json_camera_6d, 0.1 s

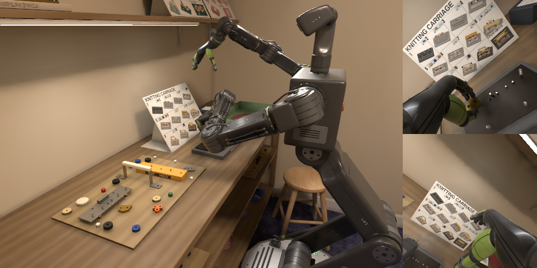R 15 -329 1343, 2 93 37, -90 -15 42, 96, tips 15 -12 123, 21 106 124, 4 106 125, -13 107 122, -28 104 102. L 33 -4 1336, 1 93 36, 86 18 -48, 23, tips 15 -26 124, 24 -63 125, 6 -65 125, -10 -43 56, -22 -41 51. Base. Camera 574, -1 -93 -37
{"right": {"position": [0.015, -0.329, 1.343], "rotation": [-0.443, 0.336, -0.831, -0.896, -0.150, 0.417], "gripper": 0.096, "thumb": [0.015, -0.012, 0.123], "index": [0.021, 0.106, 0.124], "middle": [0.004, 0.106, 0.125], "ring": [-0.013, 0.107, 0.122], "little": [-0.028, 0.104, 0.102]}, "left": {"position": [0.033, -0.004, 1.336], "rotation": [0.511, -0.320, 0.798, 0.859, 0.175, -0.480], "gripper": 0.023, "thumb": [0.015, -0.026, 0.124], "index": [0.024, -0.063, 0.125], "middle": [0.006, -0.065, 0.125], "ring": [-0.010, -0.043, 0.056], "little": [-0.022, -0.041, 0.051]}, "base": [0.000, 0.000, 0.000]}

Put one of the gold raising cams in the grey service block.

{"right": {"position": [0.015, -0.329, 1.343], "rotation": [-0.443, 0.336, -0.831, -0.896, -0.150, 0.417], "gripper": 0.096, "thumb": [0.015, -0.012, 0.123], "index": [0.021, 0.106, 0.124], "middle": [0.004, 0.106, 0.125], "ring": [-0.013, 0.107, 0.122], "little": [-0.028, 0.104, 0.102]}, "left": {"position": [0.031, 0.010, 1.339], "rotation": [0.518, -0.325, 0.791, 0.855, 0.185, -0.484], "gripper": 0.008, "thumb": [0.017, -0.042, 0.120], "index": [0.023, -0.055, 0.122], "middle": [0.006, -0.057, 0.122], "ring": [-0.010, -0.043, 0.056], "little": [-0.022, -0.041, 0.051]}, "base": [0.000, 0.000, 0.000]}
